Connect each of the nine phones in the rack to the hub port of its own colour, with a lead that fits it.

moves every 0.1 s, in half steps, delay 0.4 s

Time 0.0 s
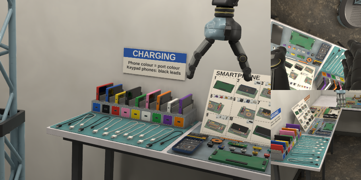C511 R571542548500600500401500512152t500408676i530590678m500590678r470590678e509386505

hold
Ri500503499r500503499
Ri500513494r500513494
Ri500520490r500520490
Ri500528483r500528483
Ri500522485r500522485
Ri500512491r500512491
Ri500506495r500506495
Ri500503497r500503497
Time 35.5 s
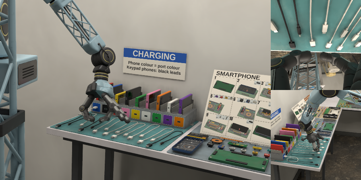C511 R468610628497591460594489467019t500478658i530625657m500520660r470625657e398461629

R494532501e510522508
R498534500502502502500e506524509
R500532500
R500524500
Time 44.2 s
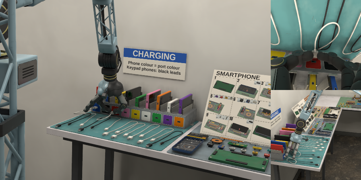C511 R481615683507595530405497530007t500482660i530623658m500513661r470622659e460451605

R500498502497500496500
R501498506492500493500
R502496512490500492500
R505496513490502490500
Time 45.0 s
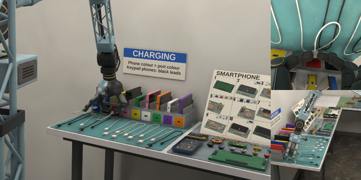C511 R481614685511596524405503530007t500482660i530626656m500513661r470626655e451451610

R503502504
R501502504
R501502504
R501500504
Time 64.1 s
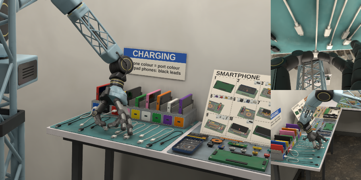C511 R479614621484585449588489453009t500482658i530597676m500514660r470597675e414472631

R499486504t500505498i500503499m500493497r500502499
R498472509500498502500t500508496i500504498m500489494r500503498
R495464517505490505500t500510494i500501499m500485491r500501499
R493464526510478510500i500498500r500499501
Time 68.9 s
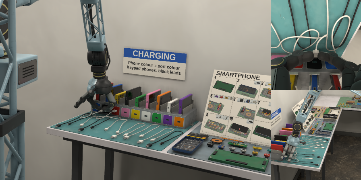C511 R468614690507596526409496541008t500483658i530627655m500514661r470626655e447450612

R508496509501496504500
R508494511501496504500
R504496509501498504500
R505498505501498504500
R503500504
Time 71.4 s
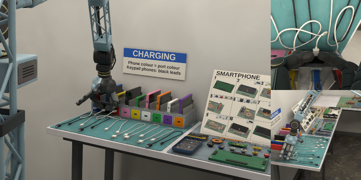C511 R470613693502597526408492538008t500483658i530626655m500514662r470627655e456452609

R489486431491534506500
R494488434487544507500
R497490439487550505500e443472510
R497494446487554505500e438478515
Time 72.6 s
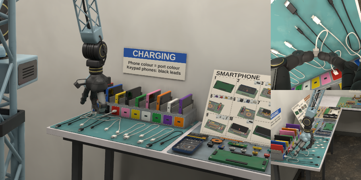C511 R467607654508599506467497594008t500483658i530626655m500515662r470626655e431435608

R504504460492558489500
R506506462493558487500
R504508462493560485500
R505508466492560483500
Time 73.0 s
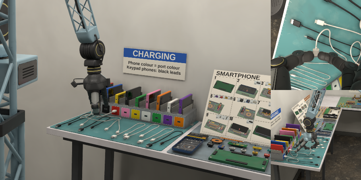C511 R467607644513599495512504599008t500483658i530626655m500515662r470626655e418437614

R507512468494558483500
R508514470494558481500
R508516470495556478500
R507516474495552478500e432562529
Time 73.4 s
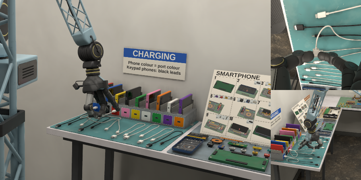C511 R468608636516597484555505584008t500483658i530626655m500515662r470626655e404443620

R507518476498544480500e442560525
R508522482499536484500
R507528486498522490500
R506534491
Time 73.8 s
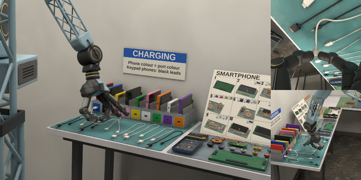C511 R470611629521594472585497552008t500483658i530626655m500515662r470626655e391455626

R503530493
R501520496
hold
hold
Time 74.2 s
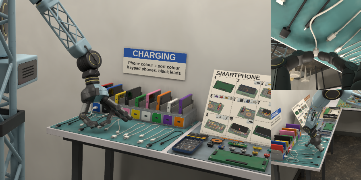C511 R472617625522591466594489532008t500483658i530626655m500515662r470626655e386464630

hold
R498502500
Rt500507496m500488493
Rt500502499m500496498
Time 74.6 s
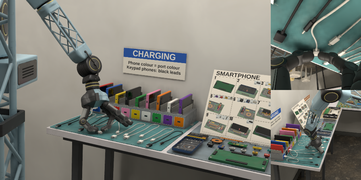C511 R472620625523591466594489532008t500483658i530626655m500515662r470626655e387466630

Rt500499500m500501500
hold
Rt500498500m500501500
Rt500498500m500502500
Rt500496500m500504500
Rt500495500m500507499
Rt500497500i500499501m500504499r500499501
hold
Rm500499499
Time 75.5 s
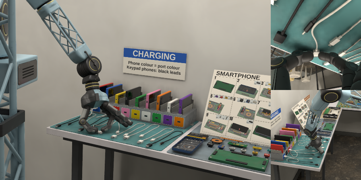C511 R472620625523591466594489532011t500482657i530626655m500516662r470626655e387466630

Ri500499501r500499501
hold
hold
hold
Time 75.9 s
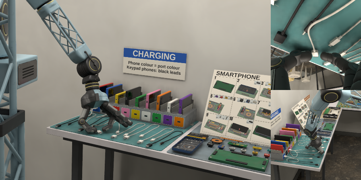C511 R472620625523591466594489532019t500478657i530626656m500521661r470626656e387466631

R500500502
R500502502
R500502502
R498502502
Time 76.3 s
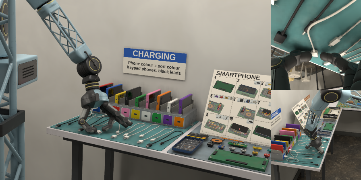C511 R472620625523591466594489532019t500478657i530625657m500520660r470625657e387466630

R499502504
Rt500500501
R498504502
hold
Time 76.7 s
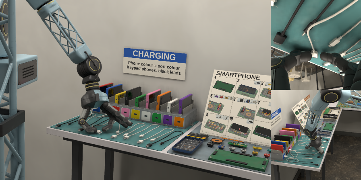C511 R472620625523591466594489532019t500478657i530625657m500520660r470625657e387467631

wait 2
R500500500503496495500t500498502
R498498500506492491500
R496498499507490486500
R495498497507490484500
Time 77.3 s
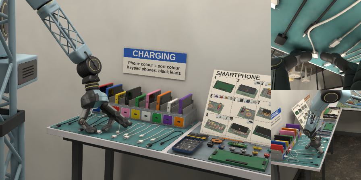C511 R471621626522591466594489532018t500479657i530625657m500520660r470625657e387467631

R495498497507490486500
R497500496505490487500
R497500496504492489500t500498501
R498502498503494493500
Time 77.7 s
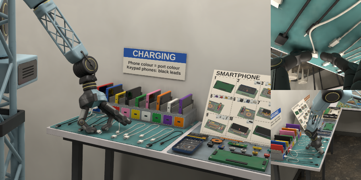C511 R471620626530591472591481537018t500479658i530625657m500520660r470625657e381466630

hold
hold
Rt500501501m500498500
Rt500505500m500495500
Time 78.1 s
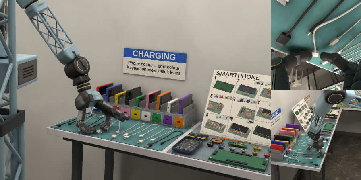C511 R471619626539589477587472542018t500479658i530625657m500520660r470625657e375465629

hold
Rt500505500m500495500
Rt500504500m500495500
Rt500503500m500495500
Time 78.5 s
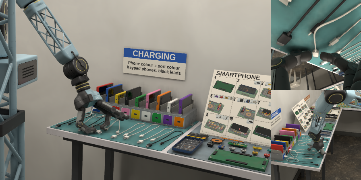C511 R470619626539589478586472542016t500480658i530625657m500518660r470625657e375465629

Rt500501498i500499501m500496497r500499501
Rt500503497i500495504m500492495r500495504
R502502498t500505495i500491507m500488492r500491507
Rt500506496i500492507r500492506
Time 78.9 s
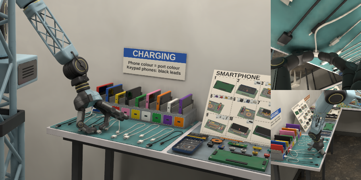C511 R470619626540589478586472543008t500483659i530625657m500515661r470625657e375465629

Rt500507496i500492506m500487493r500492506
Rt500506497i500492506m500489494r500492506
Rt500507497i500492505m500487493r500492505
Ri500492505r500492505
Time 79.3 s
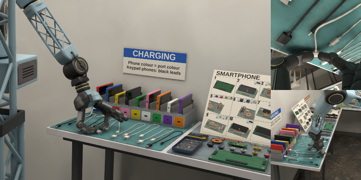C511 R471620625540589478586472542009t500483657i530617663m500515660r470617663e375465629

Ri500492505r500492505
Ri500492505r500492505
Ri500493503r500492505
hold
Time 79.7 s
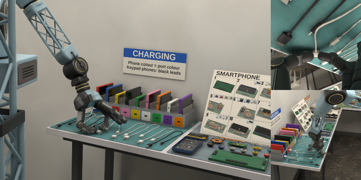C511 R471620625540589478586472542009t500483658i530608670m500514660r470608669e375465629

hold
R500498500498500498500i500496502r500499500
R500492500495500497500
R500488502492500493500t500507496m500490494
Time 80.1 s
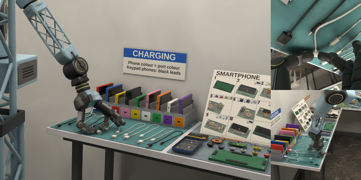C511 R471620625540589478586472542008t500483658i530599674m500514660r470599675e375465629

R500484500492500493500t500505497i500498501m500493496r500498501
R500480500491500494500t500504498m500494497r500497501
R500478502488500492500i500501499r500498500
R500482502488500492500i500502499r500500499
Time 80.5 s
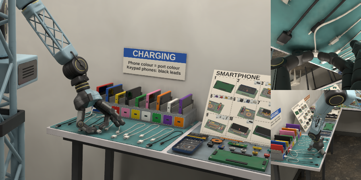C511 R471618625542587475586472543008t500482658i530595676m500514660r470598675e370468629

R498486500491500494500t500504497
R500490500m500495497
R502496500498500498500r500502500
Rt500504498i500501499
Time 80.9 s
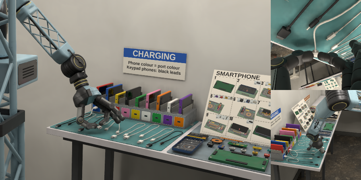C511 R471614626546583468584471545008t500482659i530595676m500514660r470595676e361473628

R500500500
hold
hold
R498488502t500505497i500502499m500493496r500501499
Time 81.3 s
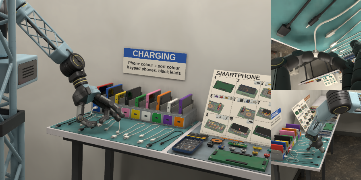C511 R471612625547582466584471546009t500483658i530597675m500514660r470598675e359475627

R499476506500498500500t500508496i500503499m500488494r500503498
R497466515498494502500t500510494i500501500m500484491r500501499
R497464523495486507500i500498501r500498501
R497464533493474514500i500496502
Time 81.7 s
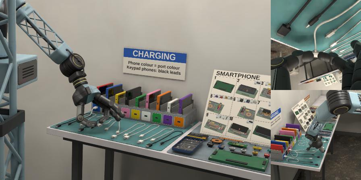C511 R471611626547582466584471546009t500483658i530597674m500514660r470598675e358474627

R495468536492462518500t500511494m500482490r500497502e534436487
R494474538492456520500t500513492i500498501m500479487r500498501e542432485
R494478538492454520500t500515491m500476485r500498501e550434485
R494484540492454520500t500517489m500474482
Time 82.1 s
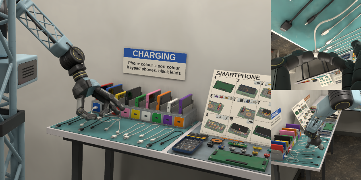C511 R470604631546583469579477556008t500483658i530597675m500514660r470598675e360466625

R496488540494452518500t500519487i500499501m500471479
R494492540495450515500t500521485m500469477
R494494540495450515500
R495496542495450513500r500499500
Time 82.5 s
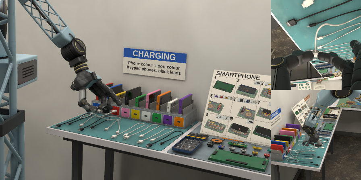C511 R468600639542588479558492581008t500483659i530596676m500514660r470596676e370452622

R497500542496450511500
R494504540496450511500
R494504540496450509500
R496506540498450509500
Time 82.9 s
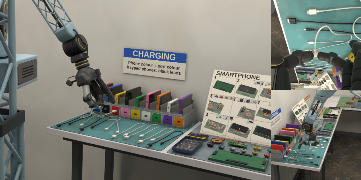C511 R467598648539592490524500597008t500482659i530595676m500514660r470595676e382442619

R494510540497450507500
R497512542499450504500
R497516542501450504500
R496518540500450502500
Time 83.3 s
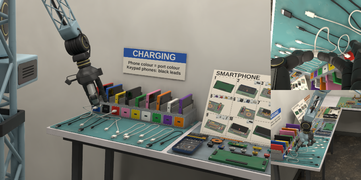C511 R466600657534594501486504599008t500482659i530595677m500514660r470594676e395438617

R498518541500450502500
R499522543500450500500
R501524545502452498500
R501528545504454497500
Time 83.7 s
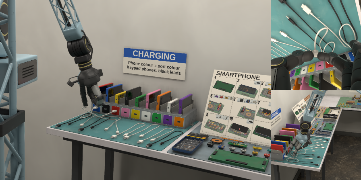C511 R465602666530595510454505589008t500482659i530595677m500514660r470594676e403437616

R502528547504456497500
R506530548504464497500
R508526549504476497500
R510520539
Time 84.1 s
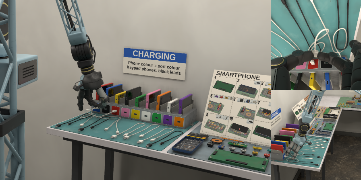C511 R465608677525594522422507562008t500482659i530595677m500514660r470594676e416441617

R508512529
R507506515500500500500t500519486i500498500m500474482r500498501
Rt500518487m500475484r500499501
Rt500520485i500497501m500472481
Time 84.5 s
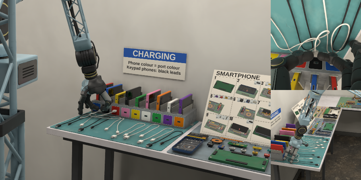C511 R466613686523594527412508547008t500482659i530595677m500514660r470594676e422447619

Rt500522484i500498501m500470479r500501500
Ri500508496r500509496
Ri500519489r500519489
Ri500519489r500519489
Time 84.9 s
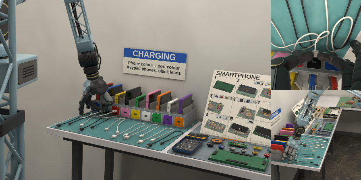C511 R467614689521594528411507546008t500482659i530596675m500514660r470594677e426449620

Ri500518488r500518488
Ri500517486r500516487
Ri500512490r500512490
Ri500506494
hold
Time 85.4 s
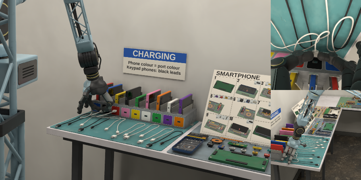C511 R467615689522594527412507546008t500483659i530611667m500514660r470609669e425450620

hold
hold
R500498502500500498500
R503498504497502495500
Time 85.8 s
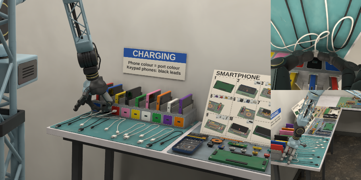C511 R467614689522594527412508547008t500483659i530626655m500514660r470626656e424450620

R504500507494504493500
R502500510494504491500
R504498509496504491500
R499498506496502493500
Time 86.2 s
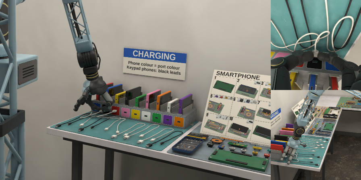C511 R467614689523593527412509547008t500483659i530626655m500514660r470626655e423450621

hold
R502500502500502498500
R502500500
hold
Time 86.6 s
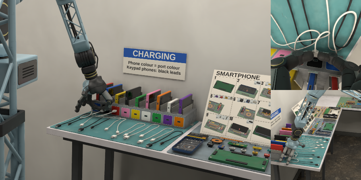C511 R468614691530593522414516549008t500483659i530626655m500514660r470626655e414453624

hold
hold
R500496502
R501494504500500498500
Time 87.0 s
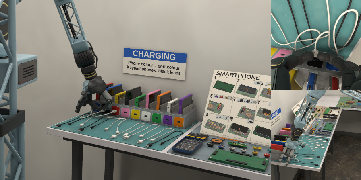C511 R468614691531593522415517549008t500483659i530626655m500514660r470626655e413453624

R501494506
R501496506
hold
R503498504
R501500504
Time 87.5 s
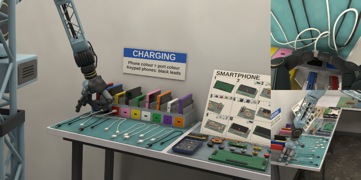C511 R469613692532592522415518549008t500483659i530626655m500514660r470626655e412453624

R501502504
R503502504
hold
R503500504498502498500
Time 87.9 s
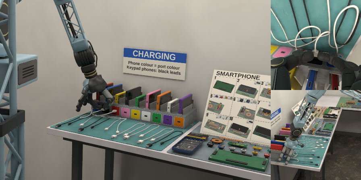C511 R469613693532592522415518549008t500483659i530626655m500514660r470626655e412453624

hold
hold
R500502502502500500500
R498502500505500497500
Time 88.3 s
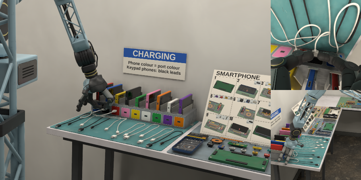C511 R469613693532592522415518549008t500483659i530626655m500514660r470626655e413453625

R498502500507500496500
R498504500507500496500
R498504500507500496500
hold
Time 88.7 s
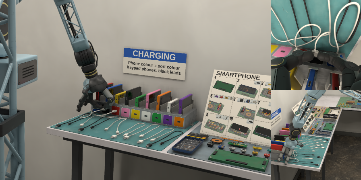C511 R470613693532592522415518550008t500483659i530626655m500514660r470626655e411454625

R498502502502500498500
hold
R501502504
hold
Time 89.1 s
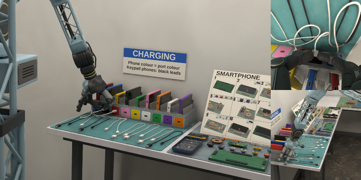C511 R469613693534590527415517551008t500482659i530626655m500513660r470626655e407454625

hold
R501502504502500498500
R501502504503500495500
R499502504503502495500
R499504504504502497500
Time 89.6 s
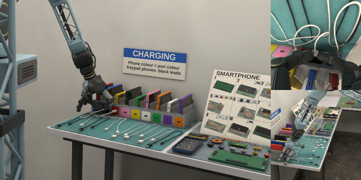C511 R469613693534590527415517550008t500482660i530626655m500513660r470626655e407454626

R501504504
R503504504502500498500
hold
hold
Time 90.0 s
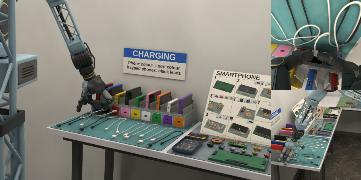C511 R469613693536589529416517551007t500482660i530626655m500513660r470626655e404455626

hold
hold
hold
hold
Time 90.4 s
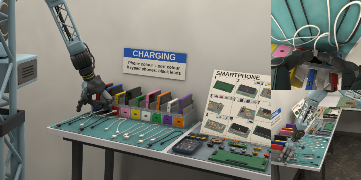C511 R469613693536588530416517551007t500482660i530626655m500513660r470626655e403455626

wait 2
R500502502
R500502500499502496500
R500502500501502494500
R500502498500500492500
R499504496500500490500
R499504496500502490500
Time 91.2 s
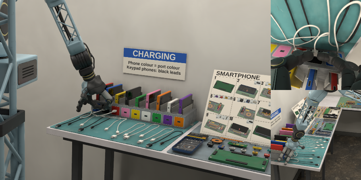C511 R469613693536588530416517551007t500482660i530626655m500513660r470626655e402455626

R498504498500502492500
hold
hold
hold
